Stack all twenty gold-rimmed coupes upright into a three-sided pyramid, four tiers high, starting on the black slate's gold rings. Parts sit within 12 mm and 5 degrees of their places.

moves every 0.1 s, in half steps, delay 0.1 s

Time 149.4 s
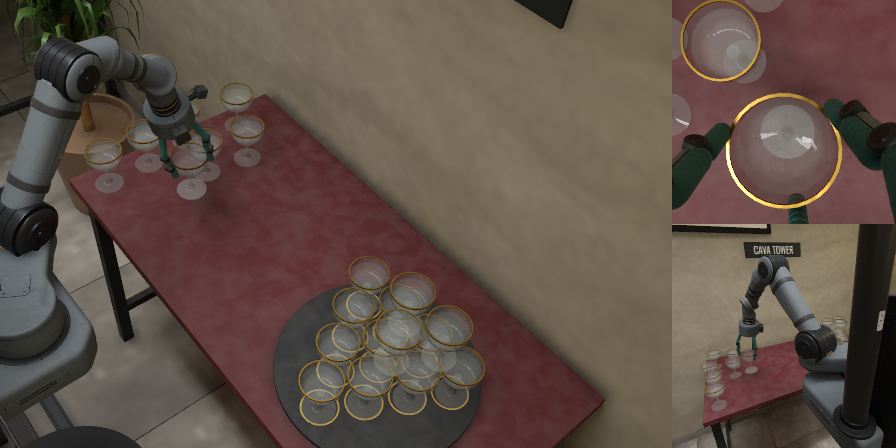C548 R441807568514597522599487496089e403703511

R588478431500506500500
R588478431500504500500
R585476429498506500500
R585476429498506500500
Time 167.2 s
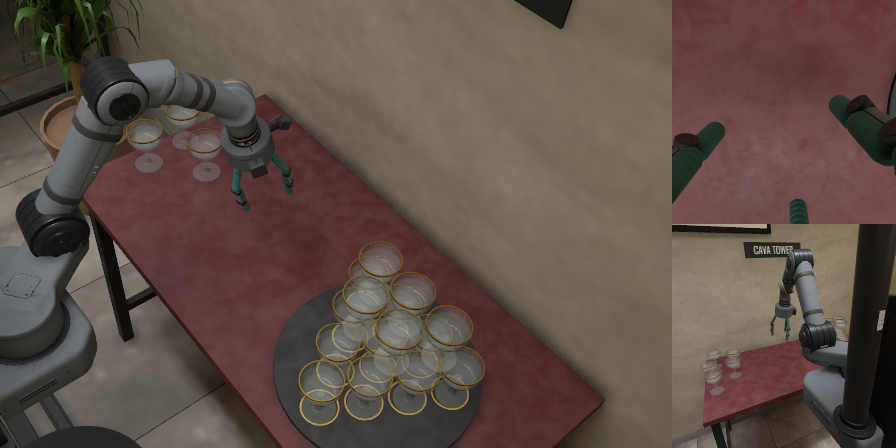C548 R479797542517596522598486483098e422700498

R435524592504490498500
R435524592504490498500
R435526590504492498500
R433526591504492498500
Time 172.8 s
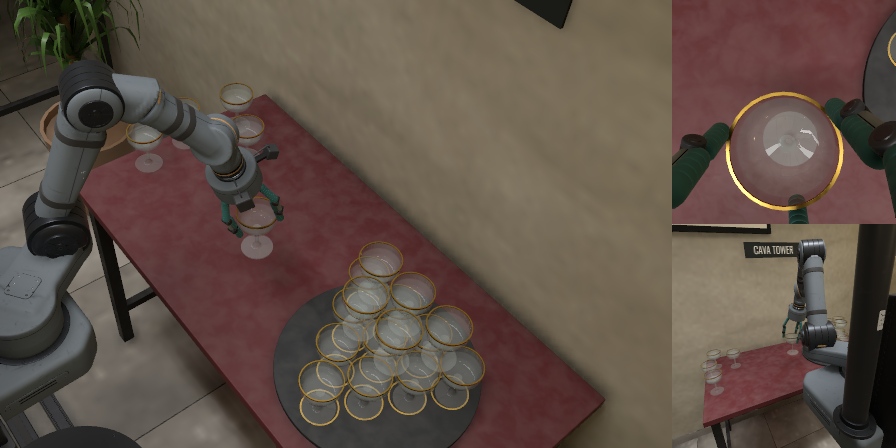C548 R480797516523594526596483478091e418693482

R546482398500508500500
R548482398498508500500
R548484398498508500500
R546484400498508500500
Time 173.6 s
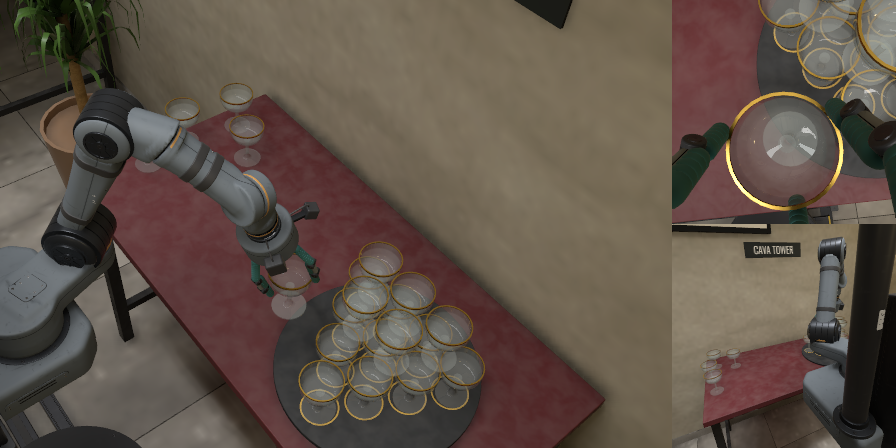C548 R501789470525594523593484467091e432693462

R546482400500506500500
R548484402500506498500
R555488406498506498500
R561498426
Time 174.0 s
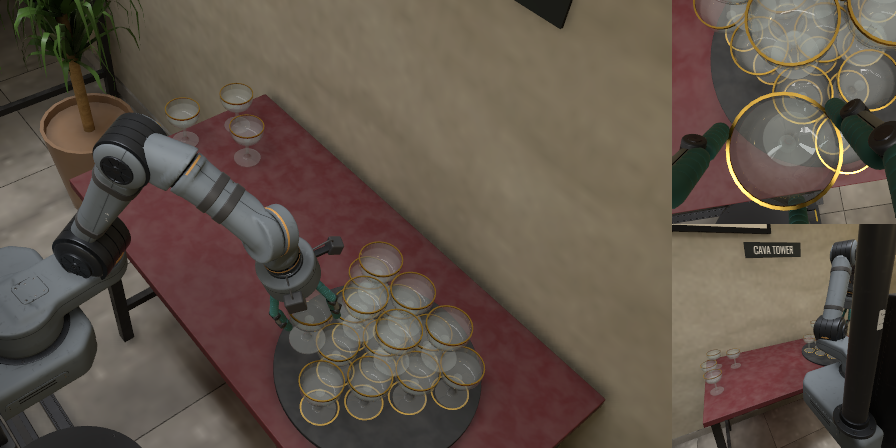C548 R510786451526594522592484463091e440695453

R562506452
R552514486
R536514511
R519508515
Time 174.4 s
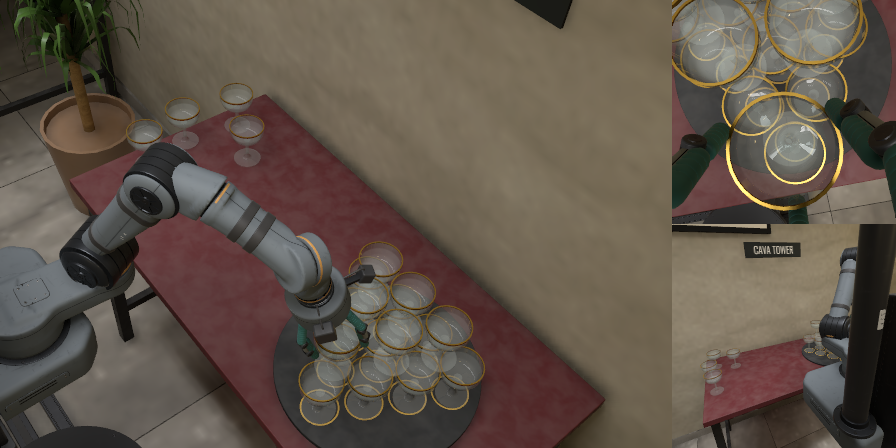C548 R522787439525594522591484462091e451700445

hold
hold
hold
R504510508502500500500
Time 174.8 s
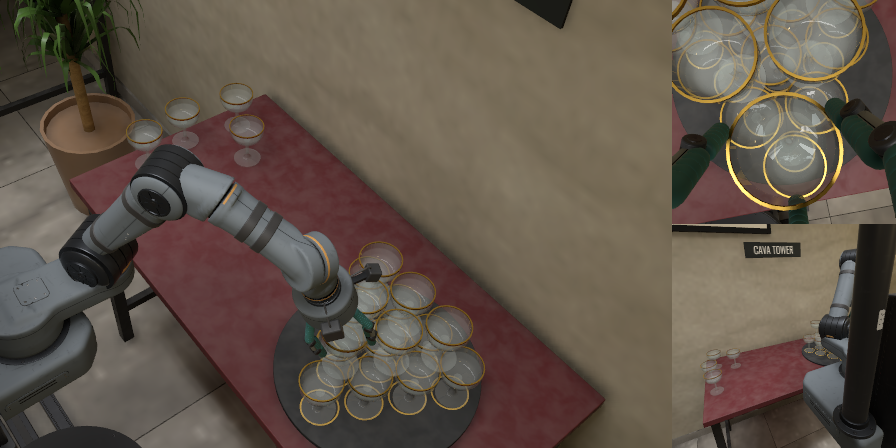C548 R524788441527594521591483462091e453701445

R511522514
R510524512502500498500
R506520508
R500512502
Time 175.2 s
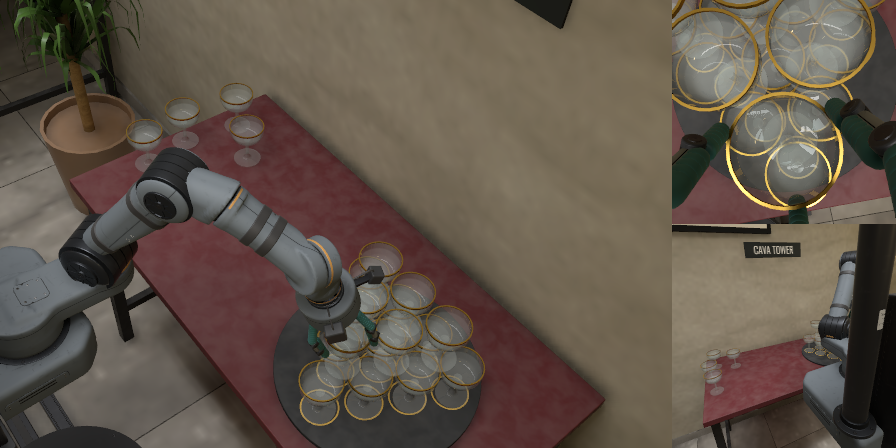C548 R526792443527594522591483462091e455703446

R498508500
R500504500
R500502500
hold
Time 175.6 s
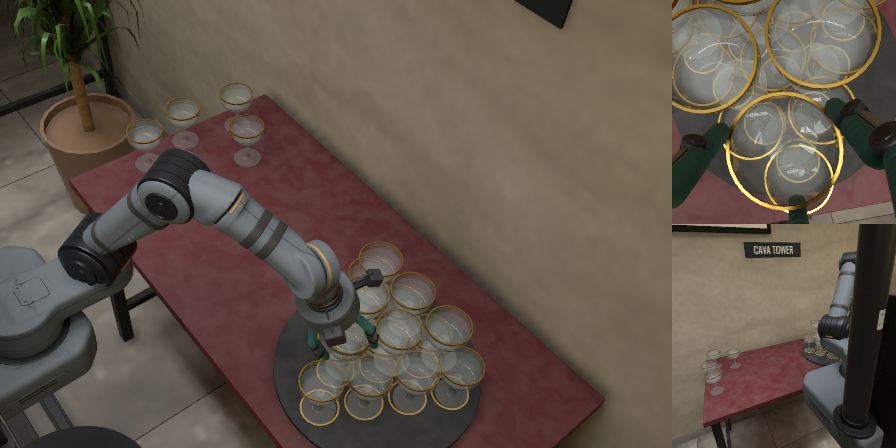C548 R526794443527594522591483462091e455703446

hold
R500502500500500500510
R500502500500500500508
hold
hold
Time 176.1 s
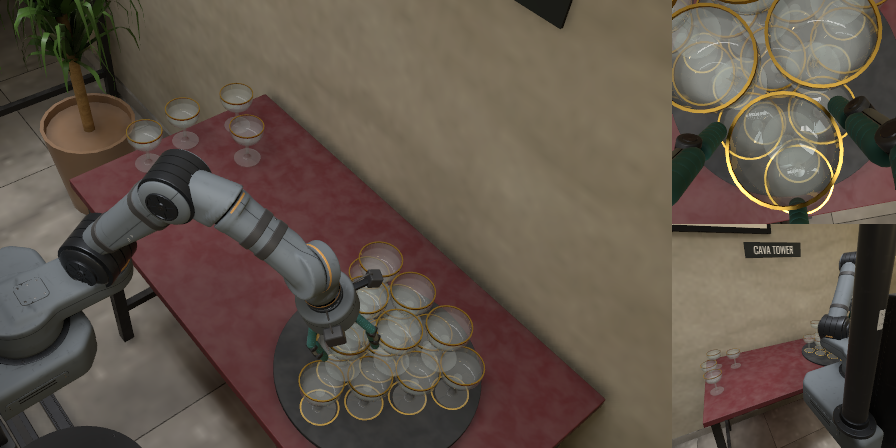C548 R526794443527594522591483462099e455703445

R496486498
R492466492
R480446497
R469434515
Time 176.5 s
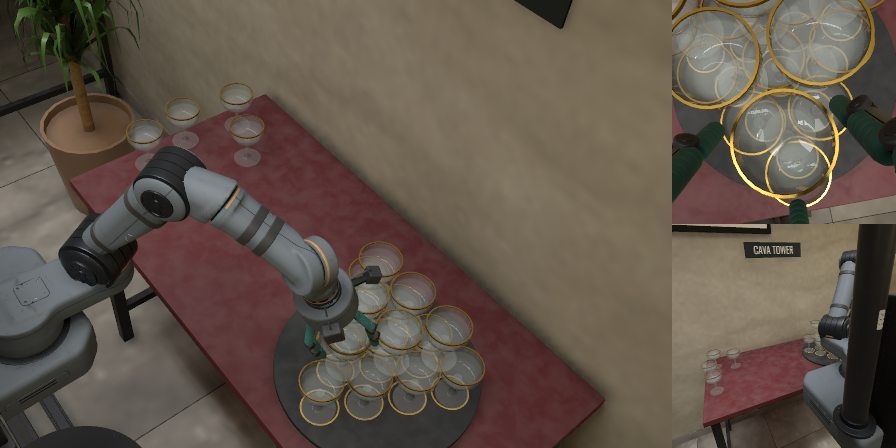C548 R525789442528594522591482462099e454702445

R460444546
R457472578502496500500
R458500598502494500500
R462516601502492500500
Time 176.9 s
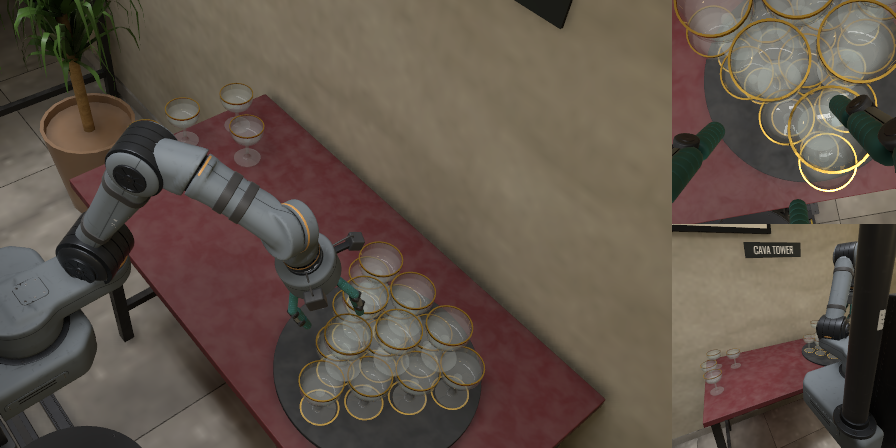C548 R515780457528593524591482463099e441695455

R464522603502490500500
R466522603502490498500
R466522601502490498500
R464522601502490498500
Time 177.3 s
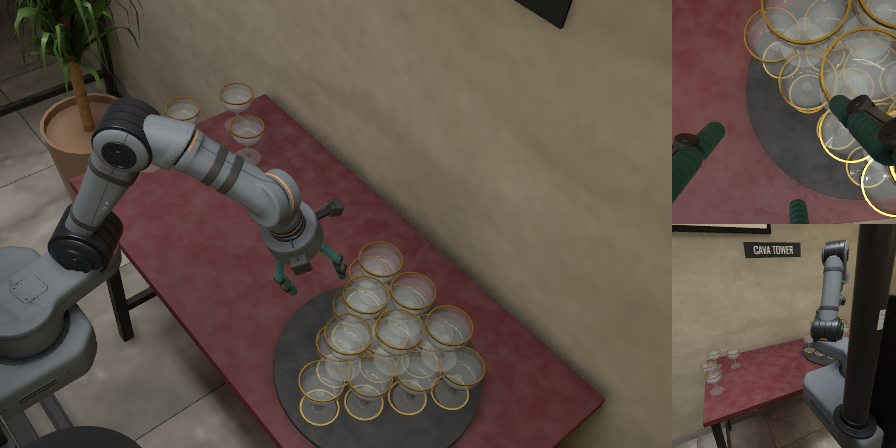C548 R508785479527592527593481470099e434694465

R464522601502490498500
R466522603504490498500
R466522603504490498500
R466522601502490498500
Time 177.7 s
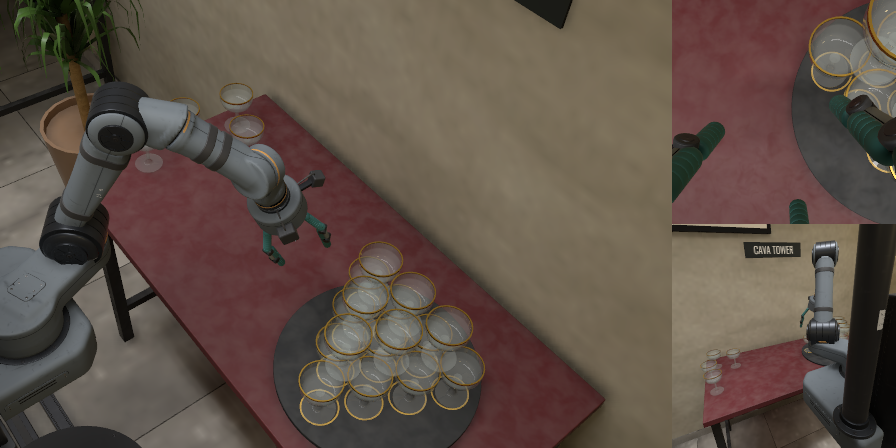C548 R501790501527591530595480476099e430695474

R464522601502490498500
R464522601504490498500
R464520603504490498500
R466520601504490498500
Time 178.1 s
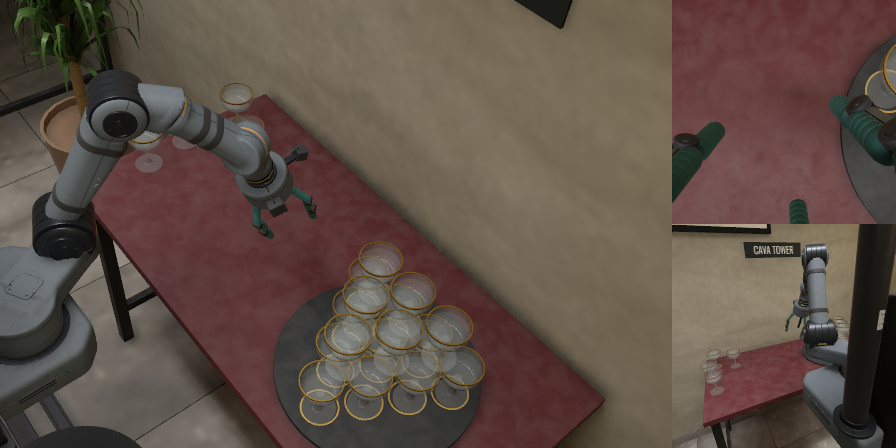C548 R494795521525591533596480482099e428696481

R466522603504490496500
R464522601504490496500
R464522603504490498500
R466522603504490498500
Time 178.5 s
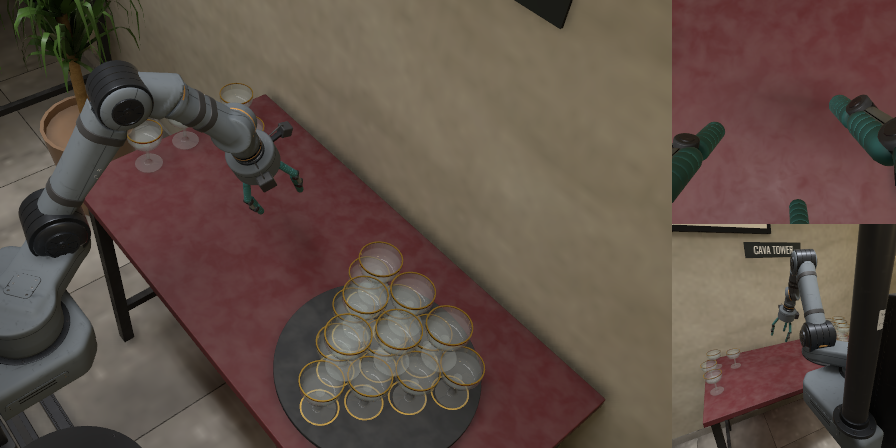C548 R486800546524590537597478490099e426701495

R466522601504490498500
R464520601504490498500
R466520603504490498500
R466522603504490498500
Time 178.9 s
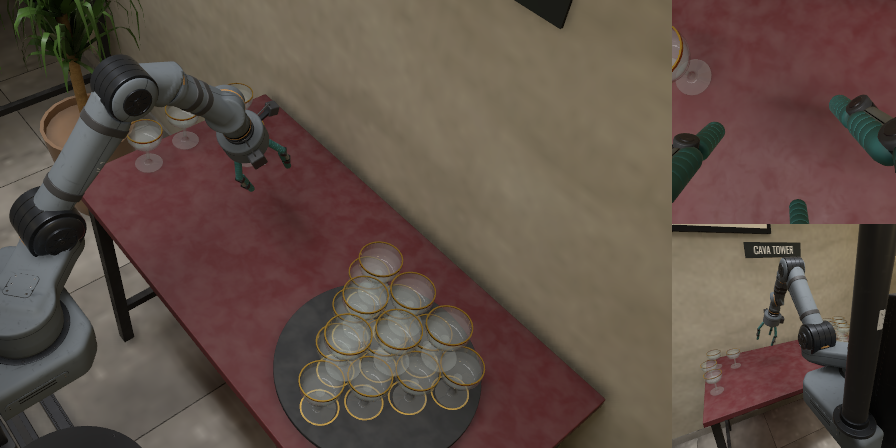C548 R480804565522589540597477496099e426705503

R466522603506490498500
R466520601506490496500
R466520601504490498500
R464522603504492498500
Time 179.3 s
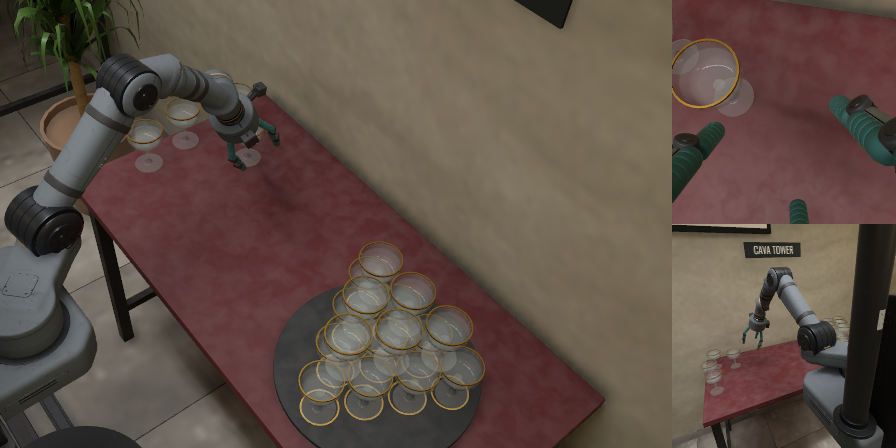C548 R473809587521588544597476502099e424713516

R468522597504496498500
R471518587504496498500
R479514571
R488510550
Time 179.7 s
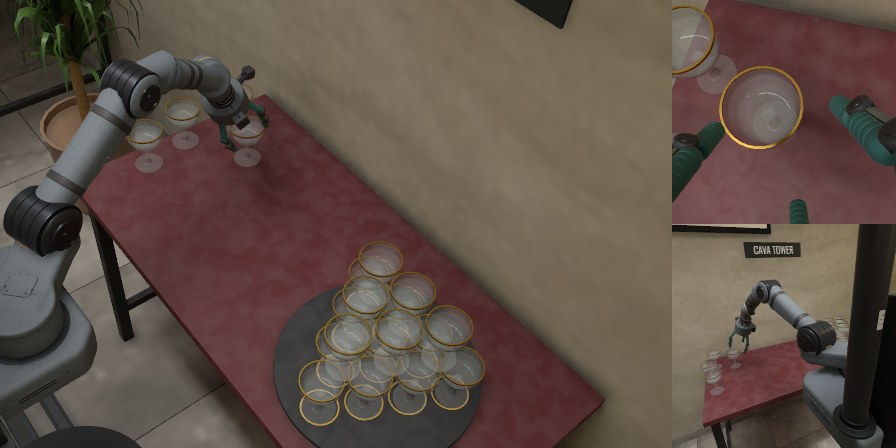C548 R465814609519587545597475506099e422727530

R493506530
R499502514
hold
hold
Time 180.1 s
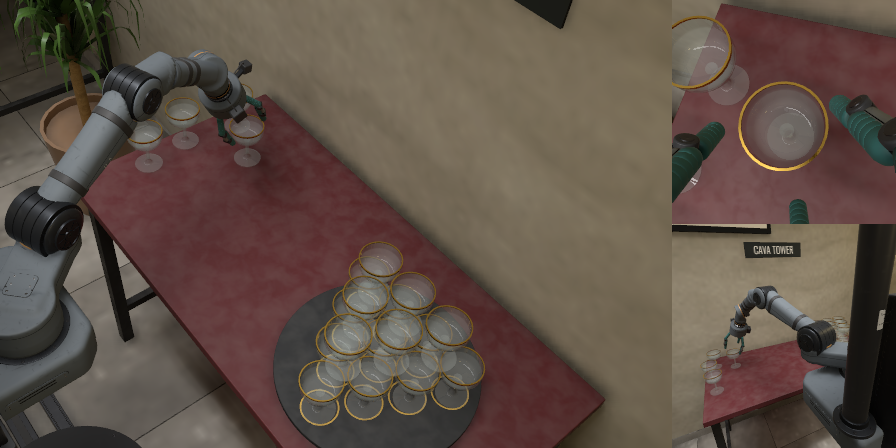C548 R464815613520587546597475505099e421730532

hold
R504520512500500500503
R511540524
R513548528
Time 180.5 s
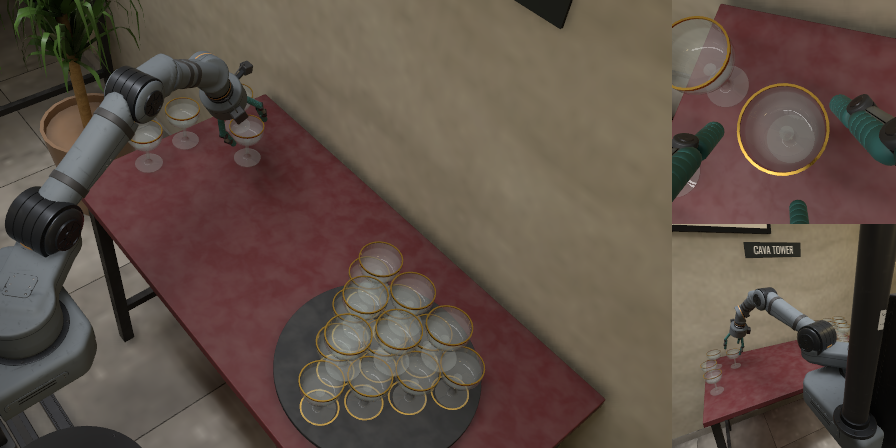C548 R465818615520587546597475506102e422732533

R513540524
R509528516
R506518512
R502510508
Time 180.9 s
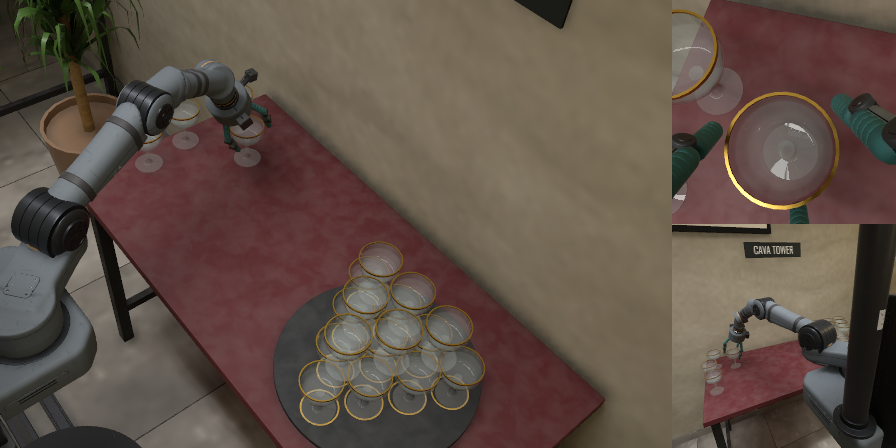C548 R467825619520587546597475506102e425743536

hold
hold
hold
R500500500500500500476
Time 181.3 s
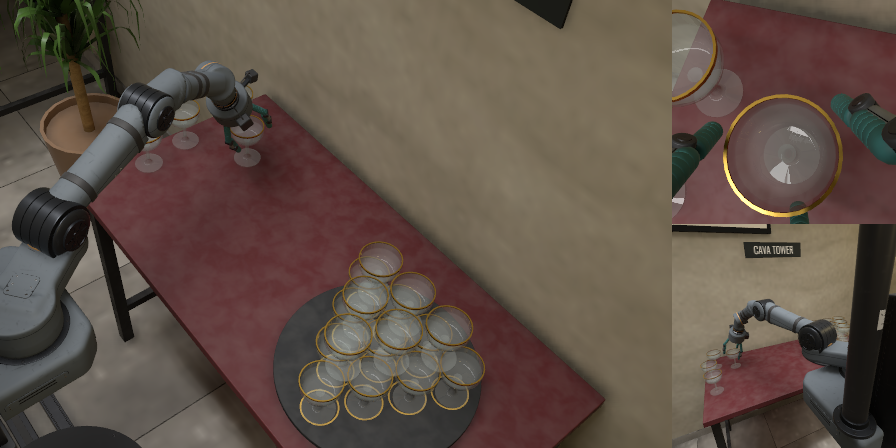C548 R467826620520587546597475505102e425745537

hold
hold
hold
hold
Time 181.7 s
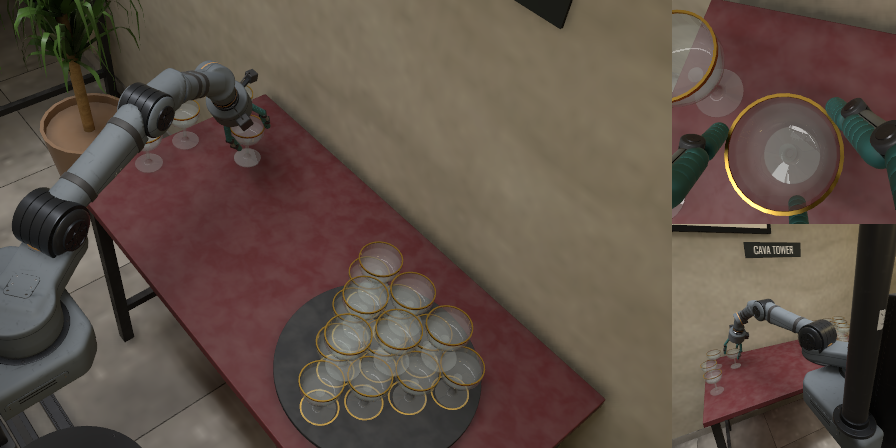C548 R467826620520587546597475506092e425745537

hold
hold
hold
R502496500
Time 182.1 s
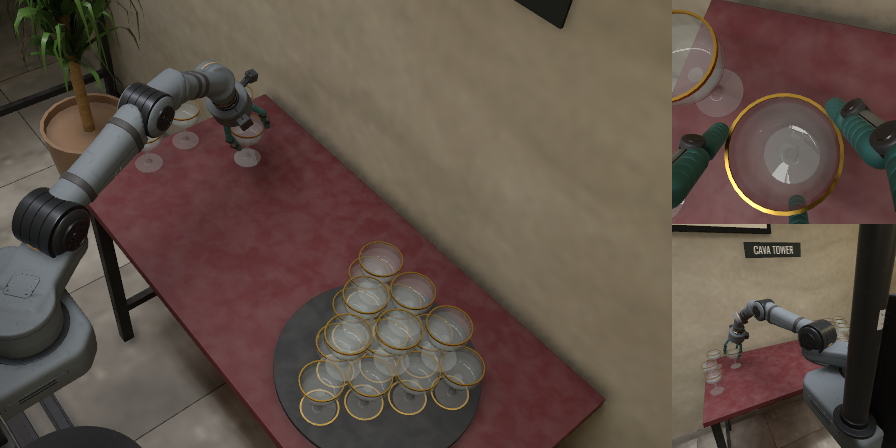C548 R467826620520587546597475506091e425745537

R502476500
R504450496
R513430476
R524424451500502500500
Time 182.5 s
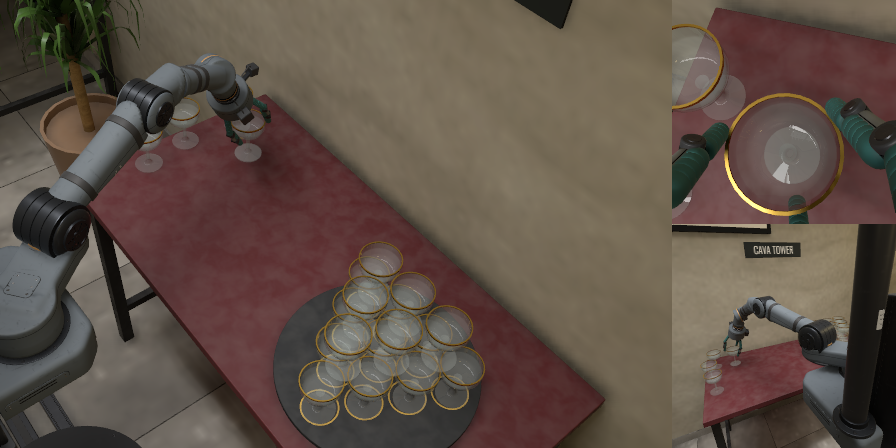C548 R468817618520586546597475505091e425738534

R535430431500504502500
R543440418498506502500
R549450410498510500500
R549456406498512500500
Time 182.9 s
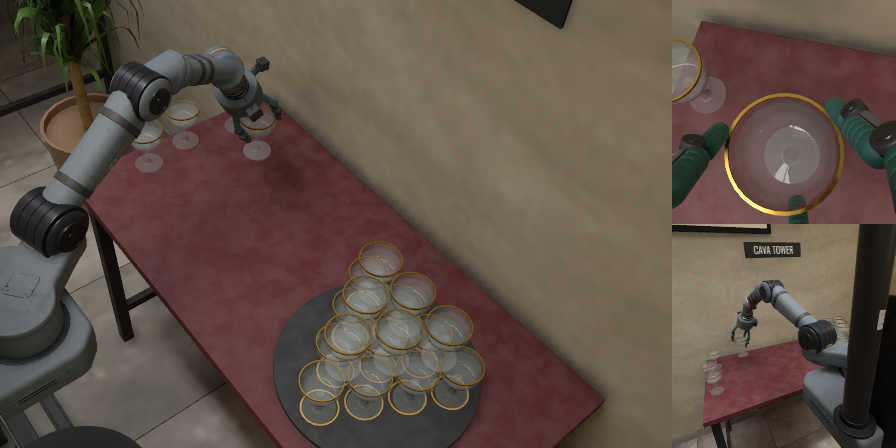C548 R477804601522586546597475501091e427721523

R549458406498514500500
R551458406498516500500
R551458406498516500500
R549458406498514502500
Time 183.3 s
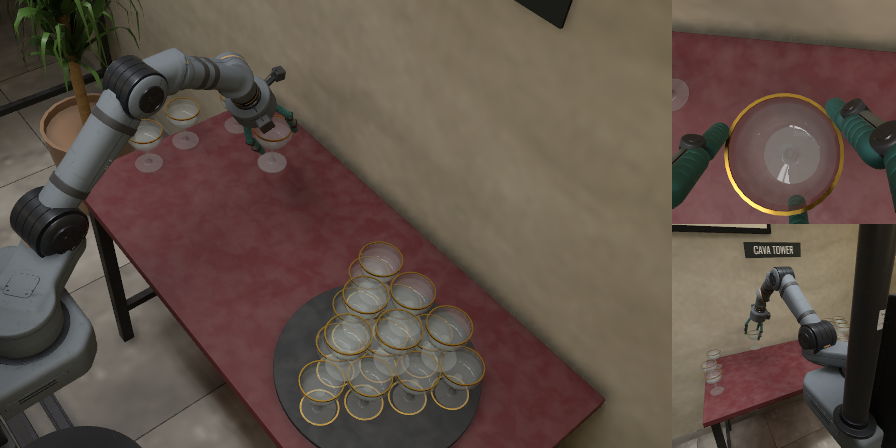C548 R487795581527586543596475490091e428710511

R549458406498514502500
R553458406500516500500
R551458406500516500500
R551458406498516500500
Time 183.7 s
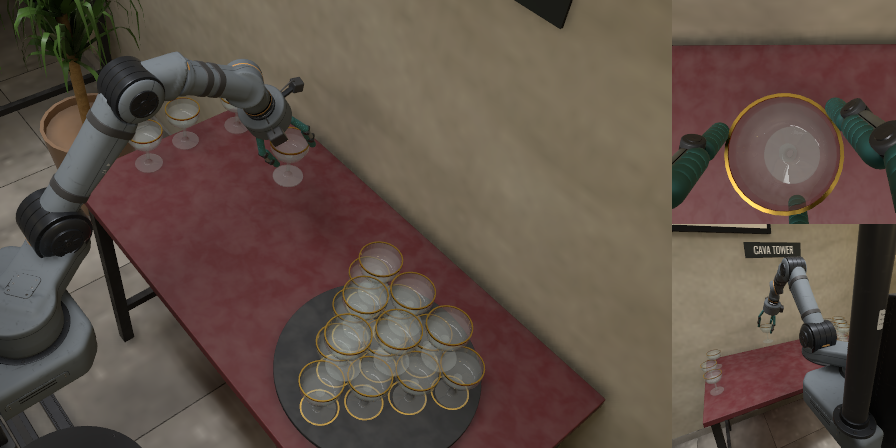C548 R497786561531586540595475479091e429703499

R551458406498514500500
R553460406500514500500
R551458406500516500500
R549458406498516502500
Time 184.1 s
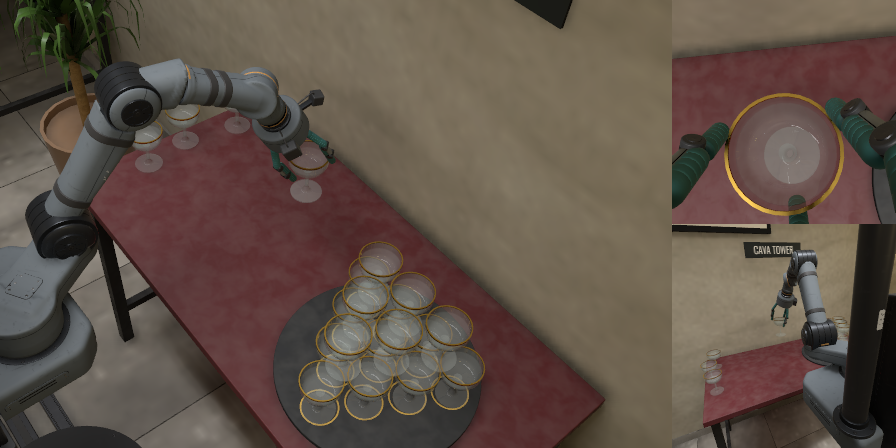C548 R508777540536586536592475469091e430699489

R551458406498514500500
R551458406500514500500
R551458408500516500500
R549458408500516500500
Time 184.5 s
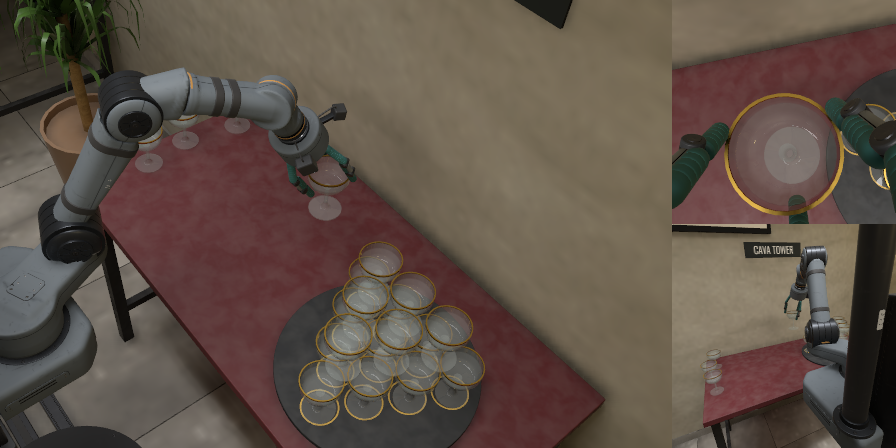C548 R517769523538587532589476461091e433697483

R549458408500514500500
R551458406500514500500
R551458406500516500500
R551458408500516498500
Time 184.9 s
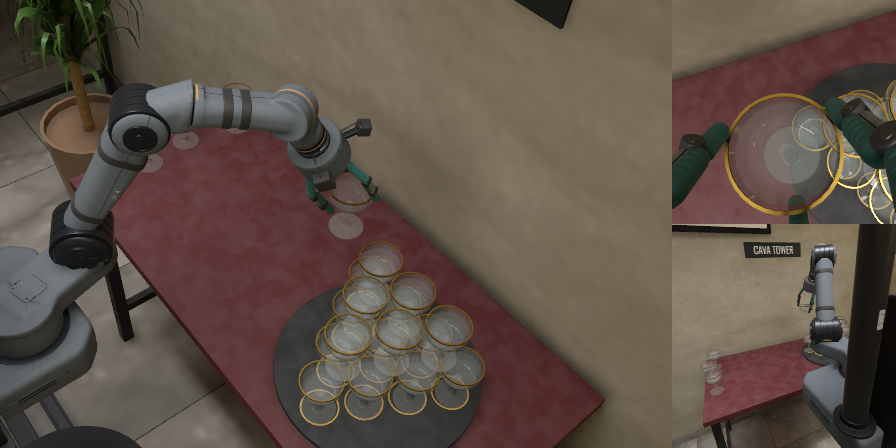C548 R529759500542587527583476450091e440696472

R549458408500514498500
R549458408500514500500
R551458408500516500500
R551460408500516498500
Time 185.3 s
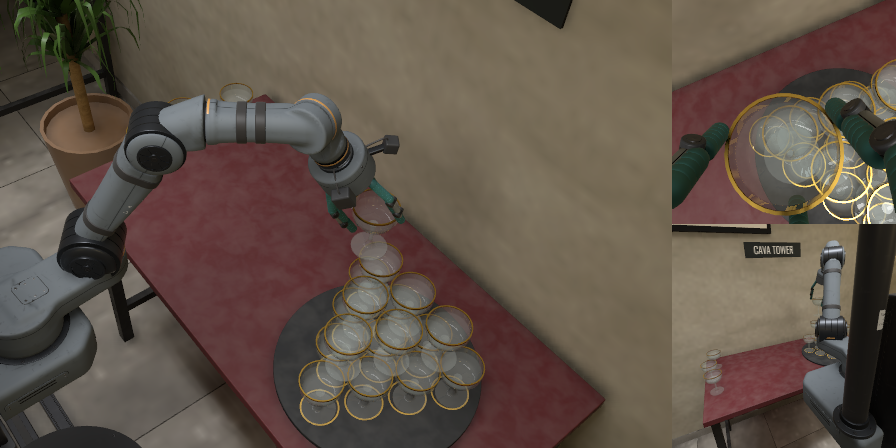C548 R537751482544587523578476442091e446697465

R551464408500514498500
R555472408500514498500
R565498418502512498500
R570528433502510498500
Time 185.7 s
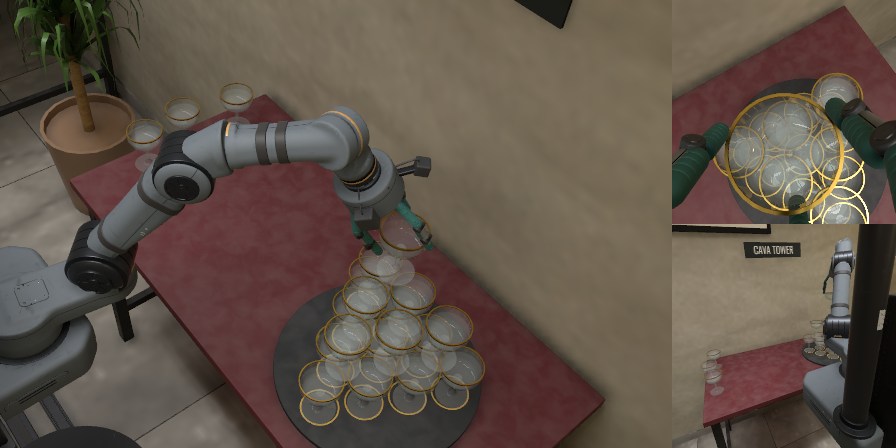C548 R550745460547587517570476433091e462703452

R561554464
R546566490500502498500
R530558505
R518542507e509520514
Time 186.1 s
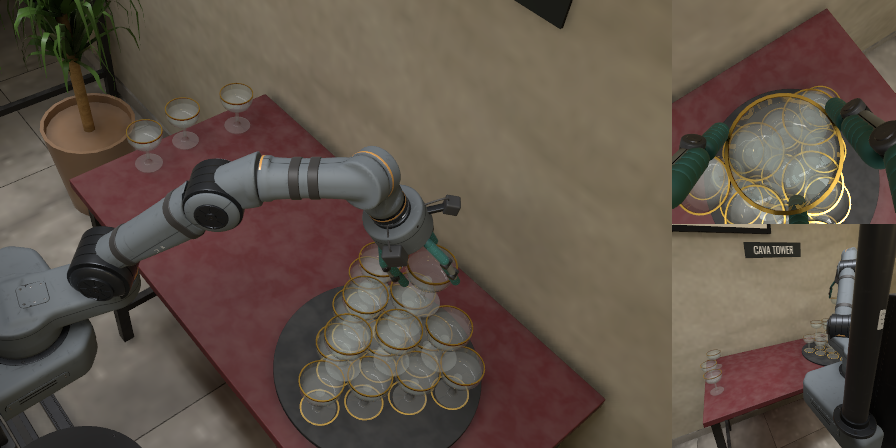C548 R561757455547587516569476431091e470710449

R508522506
hold
hold
hold
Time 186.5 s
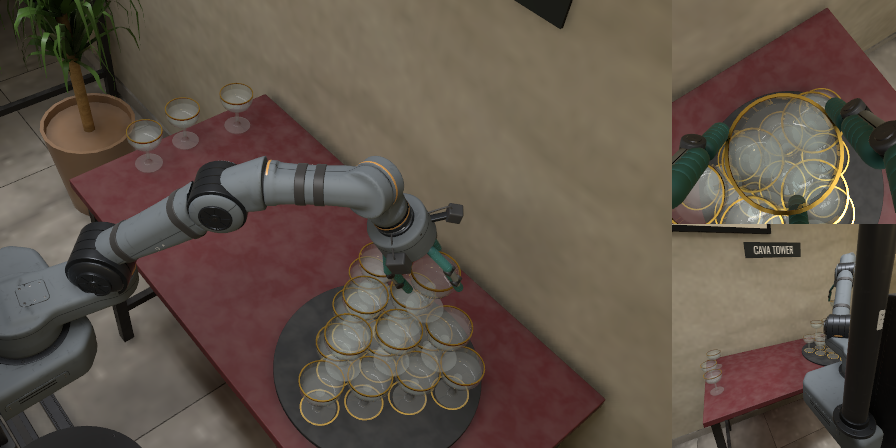C548 R562760456548587516568475431091e471712450

R496512502500500498500
R494524502
R494524502498500498500
R496520500
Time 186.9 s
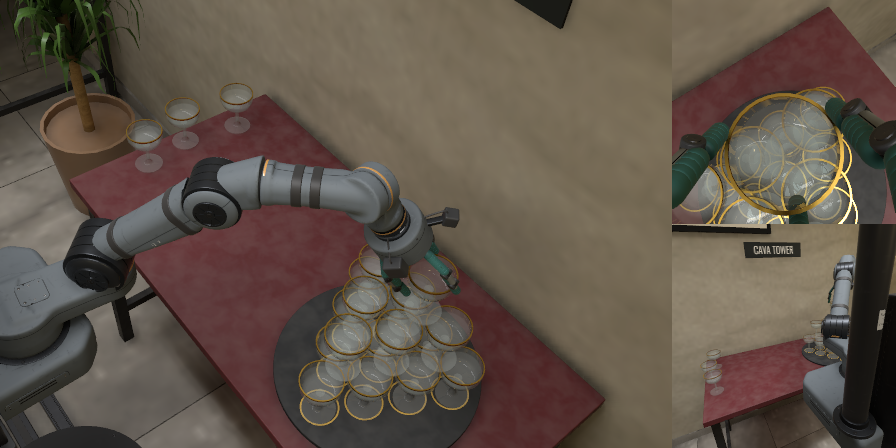C548 R561764456549586516568474432091e468711452

R498514500
R498510500
hold
hold
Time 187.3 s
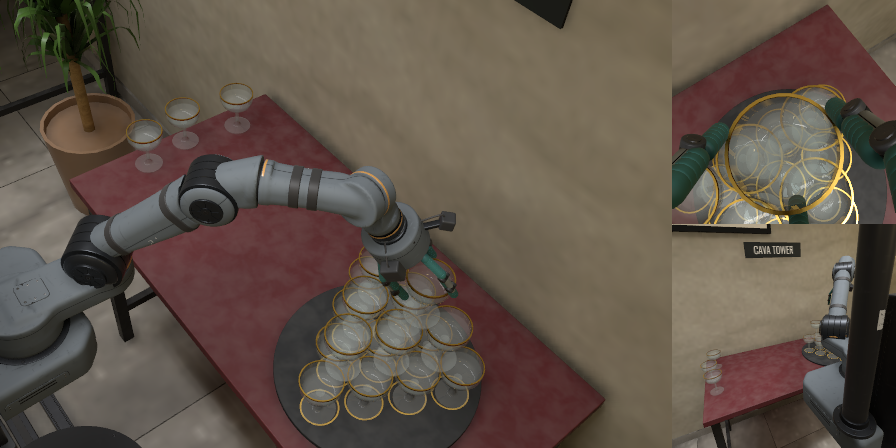C548 R561766456549586516568474431091e467711453

R500504500
hold
R500500500500500500500
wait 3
R500500500500500500510
R500500500500500500507
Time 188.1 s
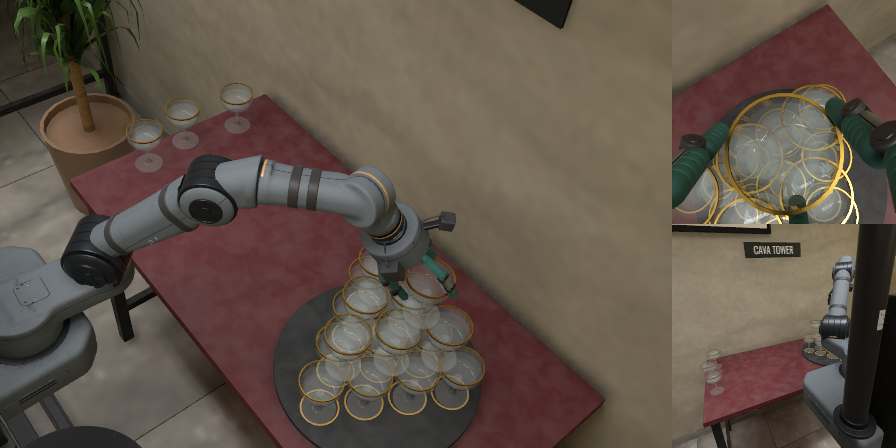C548 R561766456549586516568474431093e467711453

hold
hold
hold
R490484496
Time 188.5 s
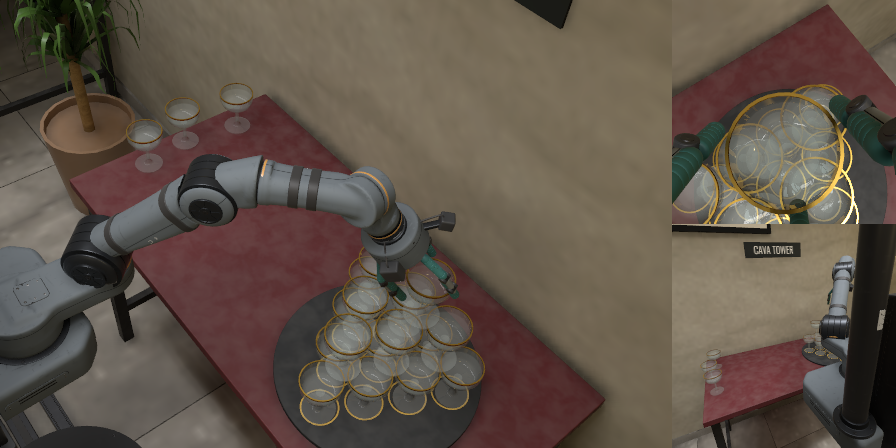C548 R561766456549586516568474431098e467711453

R478466495
R456450502
R439446516
R428464545500496500500
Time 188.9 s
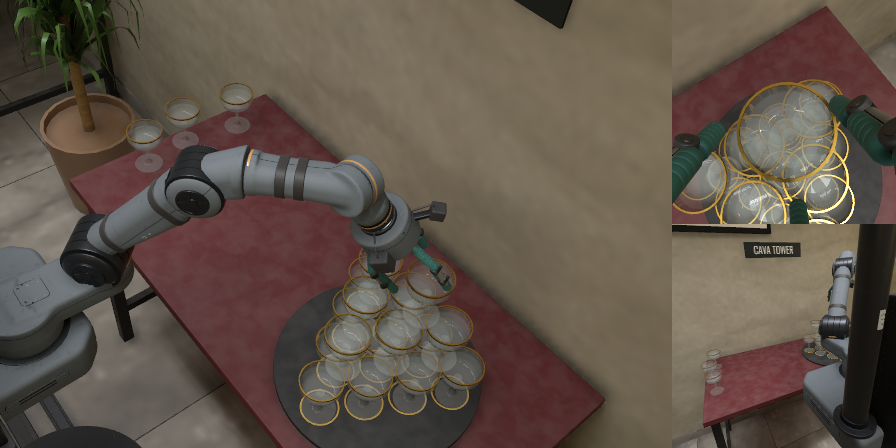C548 R553757457550585516568473431098e459705454

R424490569498494502500
R427514583498490502500
R429526587500486502500
R431532585500484502500
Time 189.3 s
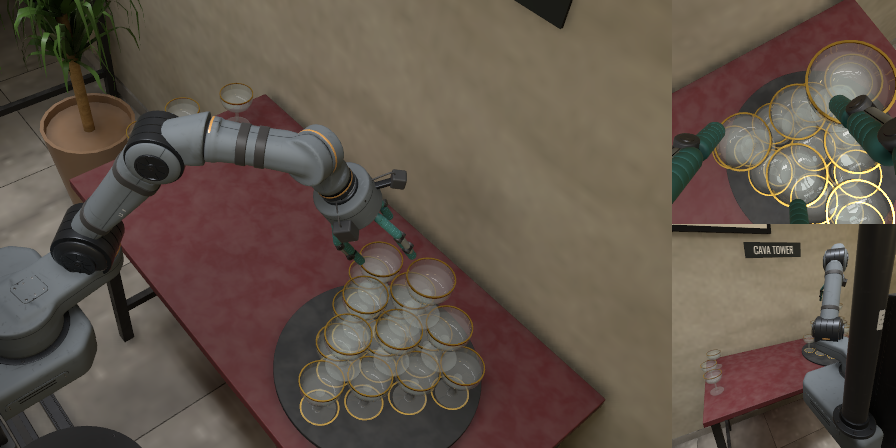C548 R539757471549585518572473436098e447699462

R433532585498482502500
R435532586498482502500
R435532586500482502500
R433532585500482502500
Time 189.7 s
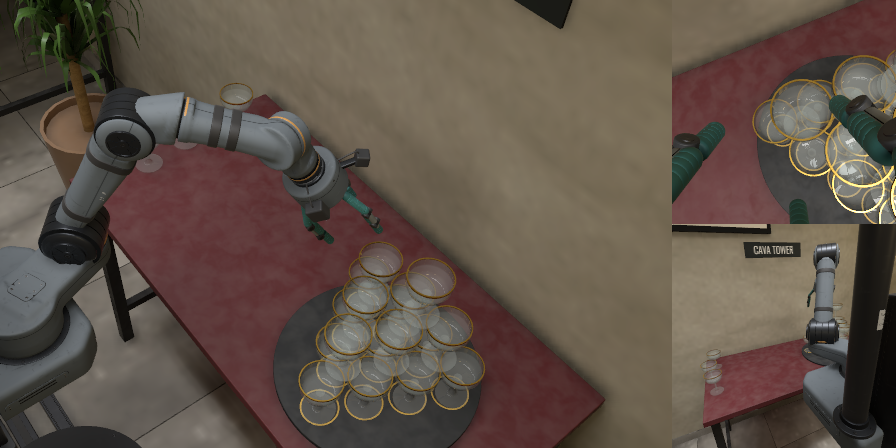C548 R523765492545585525580473447098e432695472

R433532585500482502500
R435532586500482502500
R435532586500482502500
R435532584500482502500
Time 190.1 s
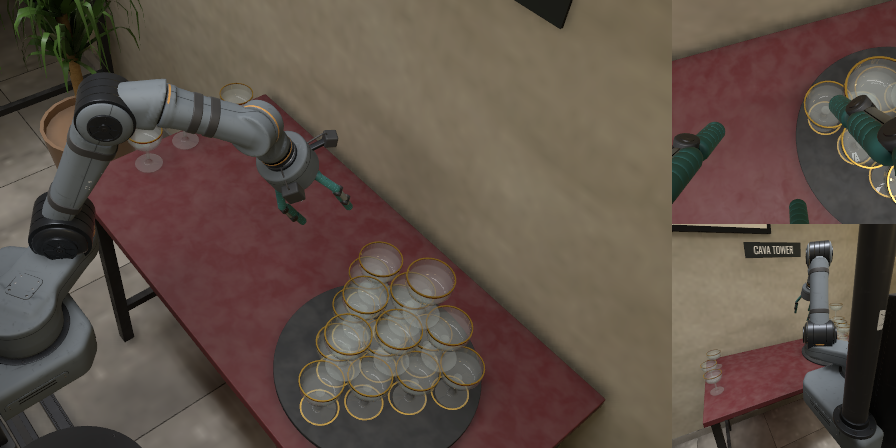C548 R510772511541586531587473458098e423694479

R433532585500482502500
R433532587500482502500
R433532587500482500500
R435532584500484500500
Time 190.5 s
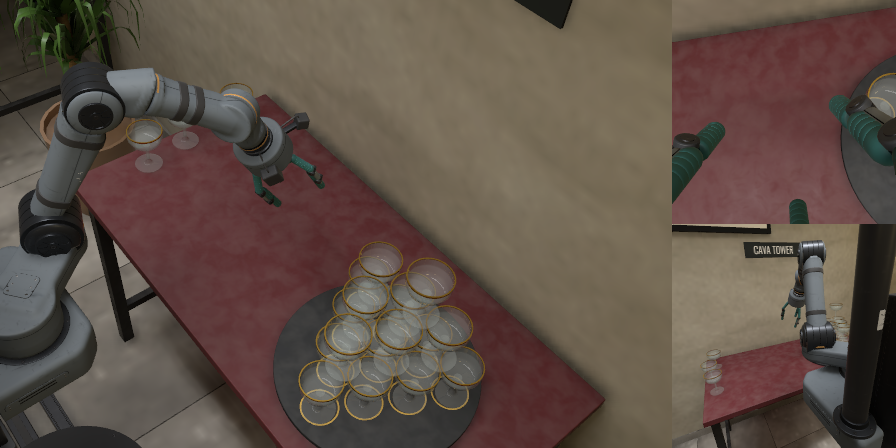C548 R497778527537586535591474468098e418695483

R433532585500484500500
R433532585500482502500
R435530586500482502500
R435532586500482500500
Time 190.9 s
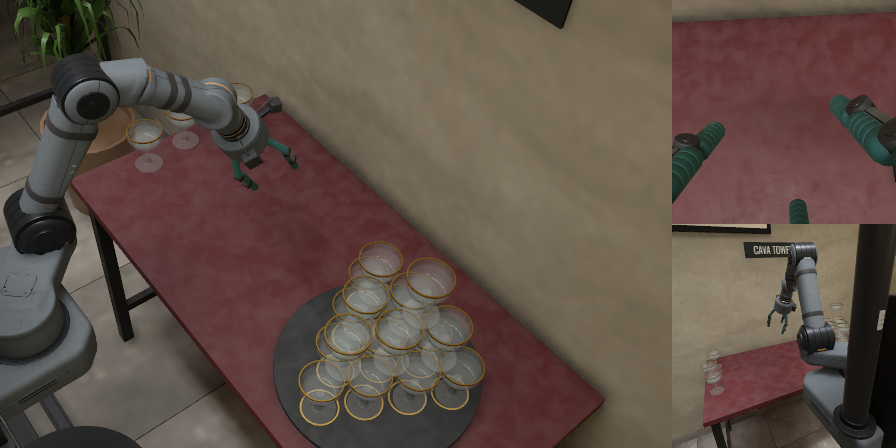C548 R482786548531587539595474482098e413697492

R433532587500482500500
R433530585502482500500
R435530584502482500500
R435532584500482500500
